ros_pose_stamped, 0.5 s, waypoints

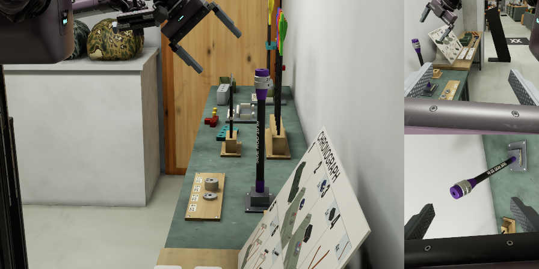R 515 -238 372, 69 -2 -72, -71 20 -68, 110. L 296 156 382, 9 -99 -7, -99 -8 -14, 110. Base. Camera 478 -1564 583, 0 96 -29, 100 0 -1
right_pose: {position: {x: 0.5145, y: -0.2376, z: 0.3722}, orientation: {x: -0.584, y: 0.721, z: -0.243, w: 0.282}}
right_gripper: {position: 0.1100}
left_pose: {position: {x: 0.2964, y: 0.1559, z: 0.3823}, orientation: {x: 0.506, y: -0.529, z: 0.535, w: 0.423}}
left_gripper: {position: 0.1100}
base: {forward: 0.0000, left: 0.0000, turn_left: 0.000}

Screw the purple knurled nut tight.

finished: true
